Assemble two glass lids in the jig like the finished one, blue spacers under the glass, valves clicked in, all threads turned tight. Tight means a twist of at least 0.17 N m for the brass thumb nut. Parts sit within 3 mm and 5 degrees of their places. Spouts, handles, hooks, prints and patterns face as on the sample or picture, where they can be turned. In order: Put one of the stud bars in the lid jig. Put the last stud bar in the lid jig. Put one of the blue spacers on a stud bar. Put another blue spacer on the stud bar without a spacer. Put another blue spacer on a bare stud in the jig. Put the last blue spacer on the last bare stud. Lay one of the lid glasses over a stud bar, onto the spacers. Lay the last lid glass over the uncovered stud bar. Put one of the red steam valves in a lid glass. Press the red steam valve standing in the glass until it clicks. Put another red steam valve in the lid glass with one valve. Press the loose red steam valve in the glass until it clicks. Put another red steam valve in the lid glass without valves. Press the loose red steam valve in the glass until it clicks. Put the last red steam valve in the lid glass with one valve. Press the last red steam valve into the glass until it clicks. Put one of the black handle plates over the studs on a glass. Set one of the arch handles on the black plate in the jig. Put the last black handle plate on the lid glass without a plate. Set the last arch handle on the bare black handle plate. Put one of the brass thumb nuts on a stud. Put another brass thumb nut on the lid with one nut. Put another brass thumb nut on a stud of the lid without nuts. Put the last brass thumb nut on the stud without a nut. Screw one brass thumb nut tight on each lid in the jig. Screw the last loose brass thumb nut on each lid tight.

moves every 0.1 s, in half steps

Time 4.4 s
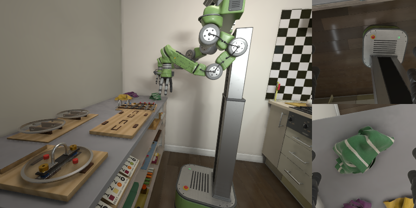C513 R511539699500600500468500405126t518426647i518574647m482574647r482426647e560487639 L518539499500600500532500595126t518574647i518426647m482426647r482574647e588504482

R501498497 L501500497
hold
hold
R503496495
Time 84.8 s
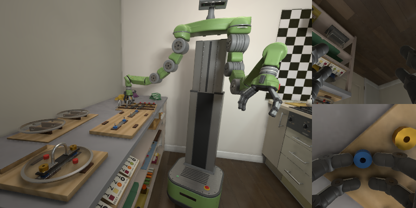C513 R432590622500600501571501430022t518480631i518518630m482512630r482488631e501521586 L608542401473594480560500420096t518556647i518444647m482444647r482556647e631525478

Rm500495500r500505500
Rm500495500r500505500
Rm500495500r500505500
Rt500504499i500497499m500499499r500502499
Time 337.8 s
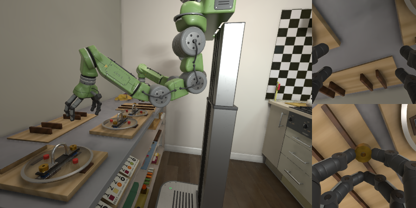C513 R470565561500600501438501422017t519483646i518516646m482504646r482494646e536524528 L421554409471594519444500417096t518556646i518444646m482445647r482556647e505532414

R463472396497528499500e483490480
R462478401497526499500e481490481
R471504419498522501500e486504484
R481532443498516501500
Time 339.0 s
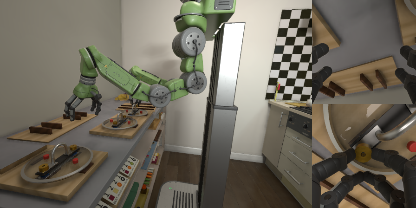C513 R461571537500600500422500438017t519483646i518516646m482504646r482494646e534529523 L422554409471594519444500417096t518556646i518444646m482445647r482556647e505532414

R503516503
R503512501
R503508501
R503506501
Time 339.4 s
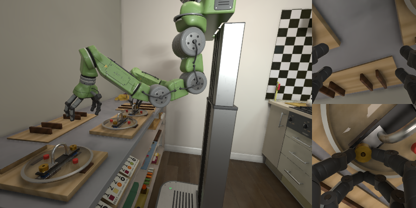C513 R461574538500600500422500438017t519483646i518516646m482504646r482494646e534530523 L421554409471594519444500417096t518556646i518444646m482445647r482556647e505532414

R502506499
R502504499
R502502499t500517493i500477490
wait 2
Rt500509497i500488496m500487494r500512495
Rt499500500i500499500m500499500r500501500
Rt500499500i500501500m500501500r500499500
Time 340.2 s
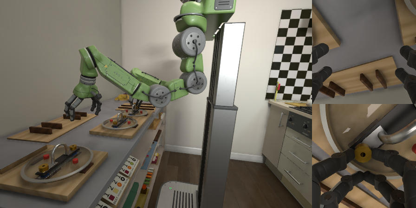C513 R461575538500600500422500438019t518482646i518517646m482505647r482493647e534531523 L422554409471594519444500417096t518556646i518444646m482445647r482556647e505532414

Rt500499500i500501500m500501500r500499500
Rt500498499i500502499m500502499r500499499
Rt500498499i500502499m500502499r500498499
Rt500491500i500508500m500512500r500488500
Rt500493501i500507501m500516501r500485501
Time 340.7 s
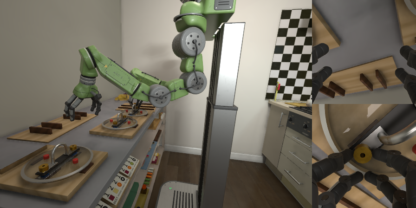C513 R461575538500600500422500438026t518478646i518520646m482509646r482489646e534531523 L421554409471594519444500417096t518556646i518444646m482445647r482556647e505532414

Rt500496501i500504501
Rt500501500
Rt500503500m500504500
hold
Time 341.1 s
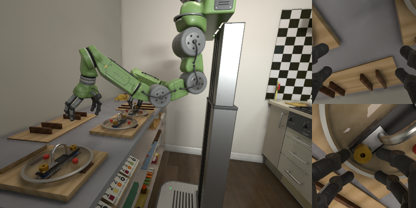C513 R461575538500600500422500438032t518476646i518524647m482523647r482477647e534531523 L421554409471594519444500417096t518556646i518444646m482445647r482556647e505532414

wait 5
R503498501
hold
R503500501
hold
hold
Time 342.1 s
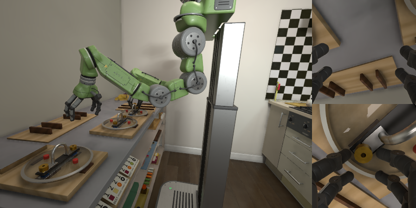C513 R461575538500600500422500438032t518476647i518524647m482524647r482477647e535531523 L421554409471594519444500417096t518556646i518444646m482445647r482556647e505532414

R503480501
R503458501
R503432501
R501420508500504500500
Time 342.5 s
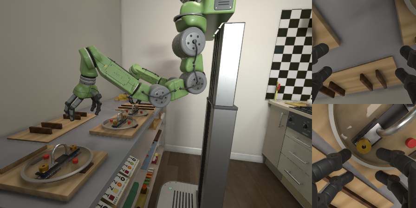C513 R461565538500600501422500438032t518476647i518524647m482524647r482477647e534526523 L421554409471594519444500417096t518556646i518444646m482445647r482556647e505532414

R496440537500516500500e477468514 Le498498501
R490474569498528501500
R483500588498536501500
R483514592500538500500
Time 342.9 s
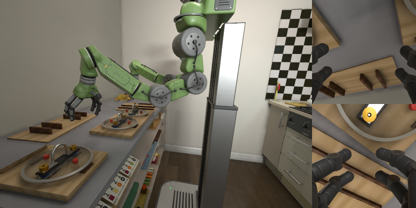C513 R459560550500600499412500453032t518476647i518524647m482524647r482477647e528521527 L421554409471594519444500417096t518556646i518444646m482445647r482556647e505532414

R485520594502540499500
R486518591503540501500
R486518591501540502500
R485518592501538502500
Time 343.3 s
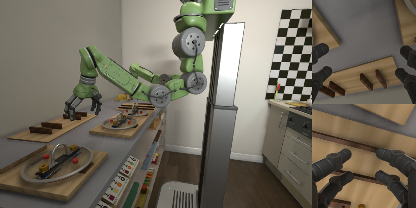C513 R455565572501600499401500483032t518476647i518524647m482524647r482477647e521521536 L422554409471594519444500417096t518556646i518444646m482445647r482556647e505532414

R485518592503538501500
R485518592503540501500
R485520592503540501500
R485518592503538501500
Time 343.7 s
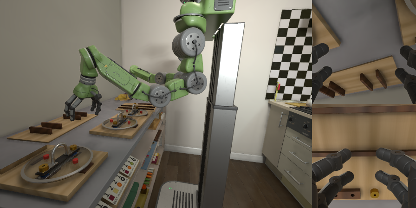C513 R451569592501600499401501512032t518476647i518524647m482524647r482477647e514519547 L421554409471594519444500417096t518556646i518444646m482445647r482556647e505532414

R485518592503538501500
R484518590503538503500
R486518585503536503500
R488516578503534501500
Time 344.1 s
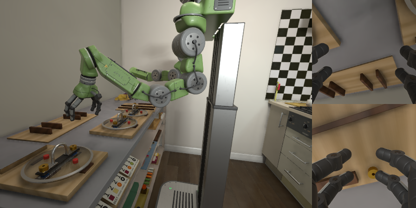C513 R448573610500600499408501538032t518476647i518524647m482524647r482477647e507514559 L421554409471594519444500417096t518556646i518444646m482445647r482556647e505532414

R489512561503528501500
R491506541503518501500
R496502520503508501500
hold
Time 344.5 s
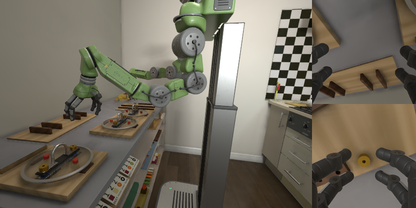C513 R446574618500600499413501549032t518476647i518524647m482524647r482477647e503508566 L421554410471594519444500417096t518556646i518444646m482445647r482556647e505532414

hold
hold
hold
hold
R501500497
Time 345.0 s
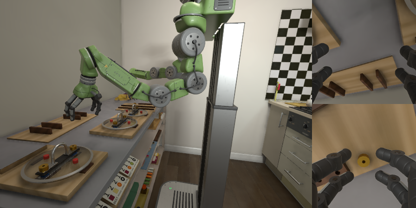C513 R446574618500600500413500548032t518476647i518524647m482524647r482477647e503509566 L421554409471594519444500417096t518556646i518444646m482445647r482556647e505532414

hold
hold
hold
R504516494501502502500
R506534494
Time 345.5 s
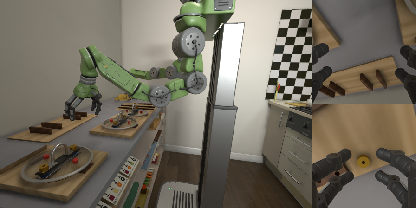C513 R446576618500600500413500549032t518476647i518524647m482524647r482477647e503510566 L422554409471594519444500417096t518556646i518444646m482445647r482556647e505532414

R505542496
R502538499
R502530499
R502520499
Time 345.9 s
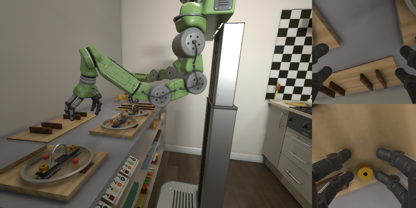C513 R446584617500600500413500549032t518476647i518524647m482524647r482477647e504513566 L421554409471594519444500417096t518556646i518444646m482445647r482556647e505532414

R501508497
hold
Rt500503500i500497500m500496500r500503500
Rt500505500i500495500m500494500r500505500
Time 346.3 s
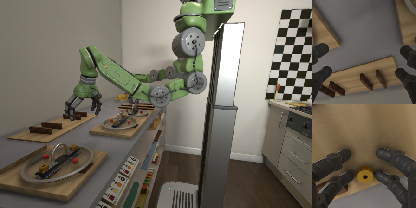C513 R446586617499600500413499549031t518477647i518524647m482523647r482477647e504513566 L422554409471594519444500417096t518556646i518444646m482445647r482556647e505532414

Ri500495500r500505500
R502500499t500505500i500495500m500494500r500505500
Rt500505500i500495500m500494500r500505500
Rt500505500i500495500m500494500r500505500
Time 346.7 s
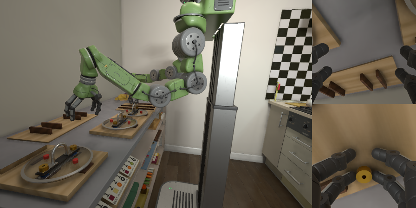C513 R446585617499600500413499549018t518483646i518518647m482518647r482481647e503513566 L422554409471594519444500417096t518556646i518444646m482445647r482556647e505532414

Rt500505500i500495500m500499499r500501500
Rt500505500i500495500r500500499
Rt500505500i500495500
Rt500505500i500495500
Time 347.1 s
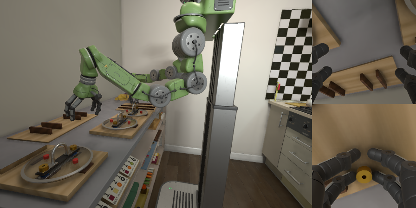C513 R446586617499600500413499549006t518489646i518512647m482518647r482481647e503513566 L422554409471594519444500417096t518556646i518444646m482445647r482556647e505532414

Rt500505500i500495500m500499500
Rt500505500i500495500
Rt500502500i500497500
Rt500503498i500494497m500493498r500507498
Rt500508495i500486493m500484494r500516495
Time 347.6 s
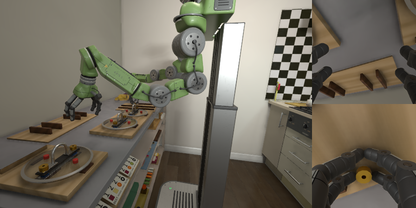C513 R446586617499600500413499549000t518494646i518507646m482517647r482482646e504513566 L422554409471594519444500417096t518556646i518444646m482445647r482556647e505532414

Rt500514492i500478487m500476489r500524490
Rt500508496i500487493m500485494r500515494
Rt500501500i500497499m500496499r500504499
Rt500500499i500499499r500503499
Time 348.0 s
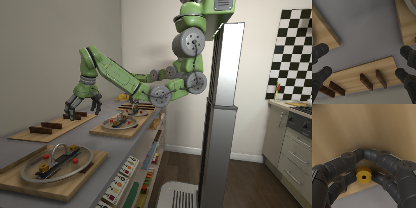C513 R446586617499600500413499549000t518494646i518506646m482517646r482482646e503514566 L422554409471594519444500417096t518556646i518444646m482445647r482556647e505532414

Rt500500499
hold
hold
hold
hold
hold
hold
Rt500502500
Ri500497499
hold
hold
Rt500502499
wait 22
R503482497
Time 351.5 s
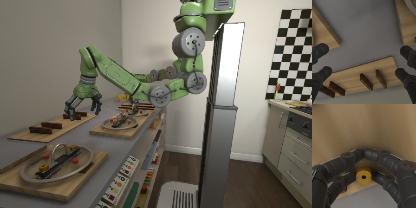C513 R446585617499600500413499549000t518494646i518507646m482517647r482482646e503513566 L421554409471594519444500417096t518556646i518444646m482445647r482556647e505532414

R502464493
R502448476500498500500
R505444452e512508466
R509454425500496500500e518524452
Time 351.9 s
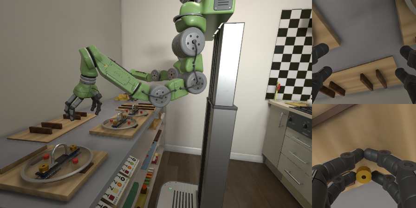C513 R447575611499600501412499548000t518494646i518507646m482517647r482482646e506514562 L421554410471594519444500417096t518556646i518444646m482445647r482556647e505532414

R510466406499492498500
R511474395499492498500
R511474395499492498500
R509474396497492499500
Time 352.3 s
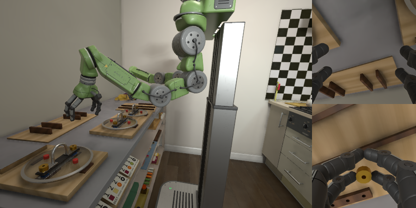C513 R448570592499600501410499543000t518494646i518507646m482517647r482482646e512519548 L422554409471594519444500417096t518556646i518444646m482445647r482556647e506531414

R509474396497492499500
R510476398497492499500
R510476398498492501500
R509474396498492501500
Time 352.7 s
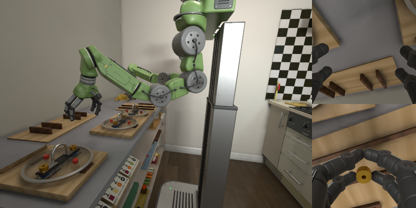C513 R451565568499600501407499537000t518494646i518507646m482517647r482482646e519519537 L421554409471594519444500417096t518556646i518444646m482445647r482556647e505531414

R511474395499492498500
R511474395499492498500e518496460
R509476396497494499500e515502463
R510476398497492499500e514502466
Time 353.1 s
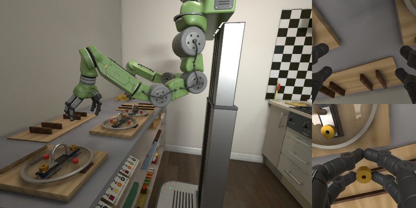C513 R452559546499600501405499532000t518494646i518507646m482517647r482482646e524518527 L421554409471594519444500417096t518556646i518444646m482445647r482556647e505531414

R510476398497492499500e513500468
R511480395497492499500e511502469
R510486393497492499500e509502470
R510492393499492498500e509498470
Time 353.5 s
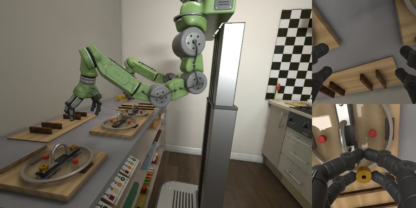C513 R455556524499600501404499526000t518494646i518507646m482517647r482482646e527519521 L421554409471594519444500417096t518556646i518444646m482445647r482556647e505531414

R509498396497492499500e507502470
R509508396498492501500
R511520401498494501500
R509542427497494499500
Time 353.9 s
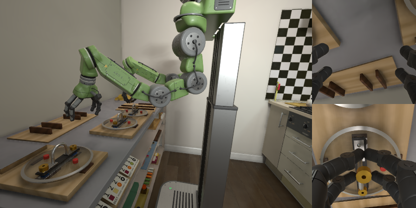C513 R456559502499600501402499521000t518494646i518507646m482517647r482482646e529520515 L421554409471594519444500417096t518556646i518444646m482445647r482556647e505532414

R506560456
R504560482
R503546495
R503524501501500502500
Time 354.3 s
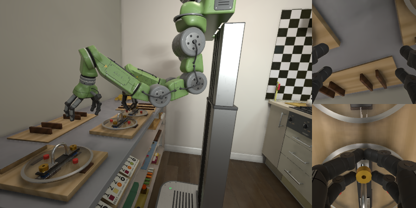C513 R457570499500600500402500520000t518494646i518507646m482517647r482482646e530527513 L421554409471594519444500417096t518556646i518444646m482445647r482556647e505532414

hold
hold
hold
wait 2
R501498504
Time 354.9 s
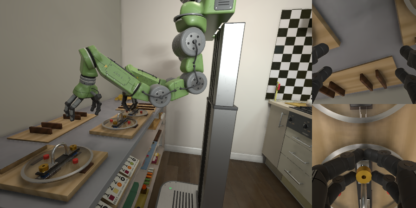C513 R457570499500600501402499520000t518494646i518507646m482517647r482482646e530528513 L421554409471594519444500417096t518556646i518444646m482445647r482556647e505532414

hold
hold
hold
R505508503496500499500
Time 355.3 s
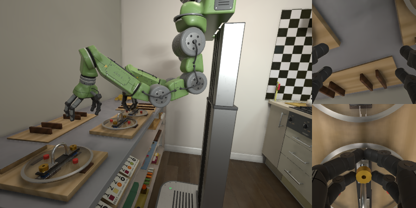C513 R457570499500600500402500520000t518494646i518507646m482517647r482482646e530528513 L421554409471594519444500417096t518556646i518444646m482445647r482556647e505532414

R508516506494500500500
R506518506
R503512503498500501500
R502508499
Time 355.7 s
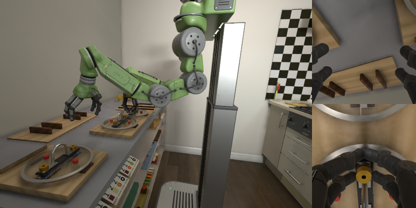C513 R457574500500600497402500520000t518494646i518507646m482517647r482482646e531530514 L421554409471594519444500417096t518556646i518444646m482445647r482556647e505532414

R502506499
R502506499
R503504501
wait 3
Rt500499500i500499500m500497499r500503499
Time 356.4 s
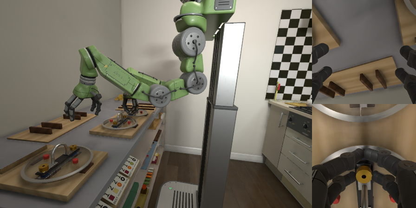C513 R457575499500600497402500520000t518494646i518507646m482517647r482482646e532530514 L421554409471594519444500417096t518556646i518444646m482445647r482556647e505532414

Rt500491501i500508501m500502500r500499500
Rt500484501i500515501m500506500r500495500
Rt500485501i500516501m500506500r500494501
Rm500505500
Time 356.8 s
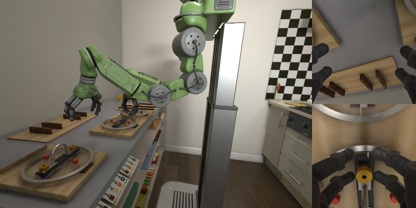C513 R457575500500600497402500520026t518478647i518521647m482522647r482477647e532530514 L421554409471594519444500417096t518556646i518444646m482445647r482556647e505532414

Rr500498500
hold
hold
hold
R503480501
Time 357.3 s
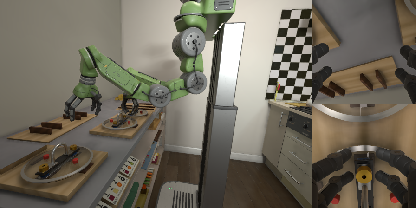C513 R457575500500600497402500520031t518476647i518524647m482524647r482477646e532530514 L421554409471594519444500417096t518556646i518444646m482445647r482556647e505532414

R503466501
R502472499
hold
hold
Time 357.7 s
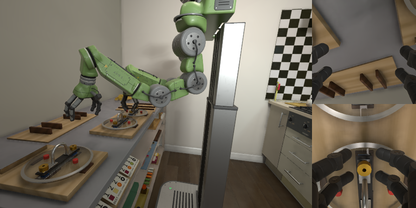C513 R457570499500600497402500520031t518476647i518524647m482524647r482477646e531528514 L421554409471594519444500417096t518556646i518444646m482445647r482556647e505532414

hold
R503496501e500494500 L503494501e498496501
R503484501e498484501 L503484501e498486501
R503474501e500476500 L503474501e498476501
R503476501e500476500 L503474501e498476501
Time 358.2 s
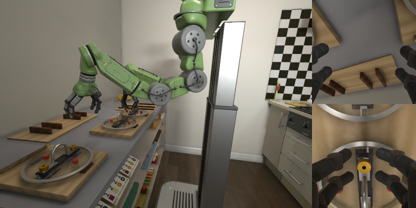C513 R457567499500600497402500520031t518476647i518524647m482524647r482477646e531525514 L421551409471594519444500417096t518556646i518444646m482445647r482556647e505529414

R503488501e498488501
hold
Re498500501 Le498500501
hold
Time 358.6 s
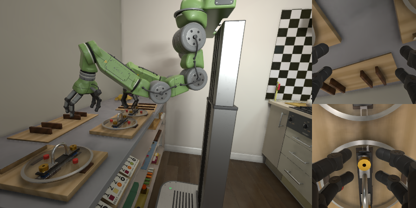C513 R457566499500600497402500520031t518476647i518524647m482524647r482477646e531523514 L421549409471594519444500417096t518556646i518444646m482445647r482556647e505527414

R503498501
B499500500
B491499500
B476498499
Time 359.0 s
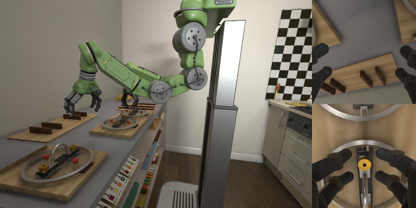C513 R458566499500600497402501520031t518476647i518524647m482524647r482477646e532523514 L422550409472594519444500417096t518556646i518444646m482445647r482556647e506527414

B461497499
L516490499 B453497499
B455497500
B465498500
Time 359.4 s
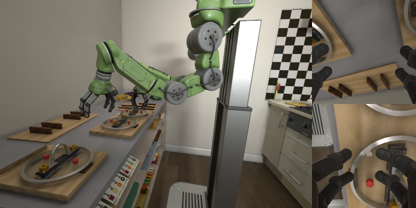C513 R478565497499600497402500520031t518476647i518524647m482524647r482477646e551523512 L442548407471594519444500417096t518556646i518444646m482445647r482556647e524527411

B483499500
hold
hold
hold
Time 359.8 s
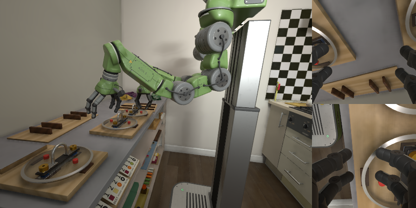C513 R480566497500600497402500520031t518476647i518524647m482524647r482476646e554523511 L444550406472594519444500417096t518556646i518444646m482445647r482556647e528527411

hold
hold
hold
hold
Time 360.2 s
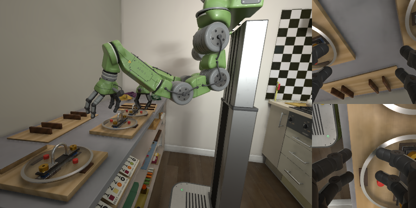C513 R480566497500600497402500520031t518476647i518524647m482524647r482476646e554523511 L444549406471594519444500417096t518556646i518444646m482445647r482556647e528527411

hold
hold
hold
R503498501500490500500 L506498504500494500500t500495500i500505500m500505500r500496500
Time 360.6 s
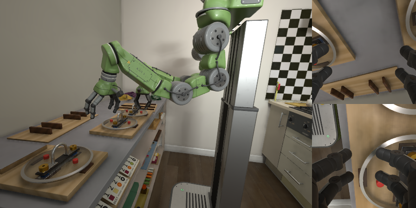C513 R480566497500600497402501520031t518476647i518524647m482524647r482476646e554523511 L444550406472594519444500417096t518556646i518444646m482445647r482556647e528527411

R503496501500478500500 L508498506500486500500t500489500i500511500m500510500r500490500
R499494503500464500500 L508500510497478499500t500488500i500512500m500512500r500488500
R494496502500454500500 L505502515497470497500t500491500i500512500m500512500r500488500
R492496503500448500500 L502502518499466496500i500512500m500512500r500488500
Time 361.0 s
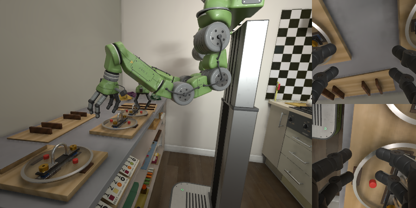C513 R479565497501600498400501496031t518476647i518524647m482524647r482476646e552523511 L445550408470594514457500410072t518544646i518456646m482456647r482544647e530528413

R492496503501444502500 L502504518498464494500t500497500i500512500m500512500r500488500
R492496503501440502500e489494499 L505502520498464494500t500495500i500512500m500512500r500488500e501500508
R492494501500440500500e489490498 L506502519499462496500t500492500i500512500m500512500r500488500e503500514
R494494502500440500500e487488498 L506502517499462496500t500488500i500506500m500506500r500494500e503502508
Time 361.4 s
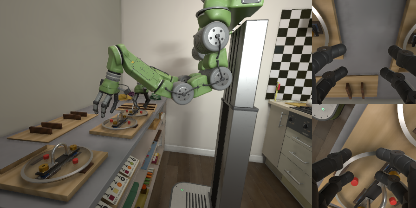C513 R477565497501600498411500455031t518476647i518524647m482524647r482476646e550522511 L445551412471596505483500401052t518538646i518470647m482470647r482531647e531528416

R494494502500440500500 L506504517501464496500t500488500i500505500m500505500r500495500
R492494503501440502500 L505502520501464496500i500501500m500501500r500499500
R492494501501442502500 L504504518501462496500t500493498i500515496m500515496r500485496
R492496501500442500500 L504502518501462496500t500499500i500502500m500502500r500498500
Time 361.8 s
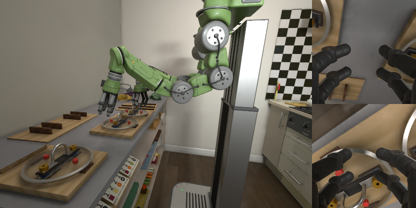C513 R475564497501600499438500421031t518476647i518524647m482524647r482476646e548522510 L446552415474597497511500401034t518526646i518476646m482476646r482525646e531527418

R492496503500440500500 L506502517501464496500t500496500i500505499m500505499r500495499
R492494503500440500500 L506502517501464496500t500486497i500515495m500515495r500485495
R494494502500440500500 L506504517501462496500t500501501i500498501m500498501r500501501
R494494500501442502500 L504502518503462495500t500503501i500493502m500494502r500506502
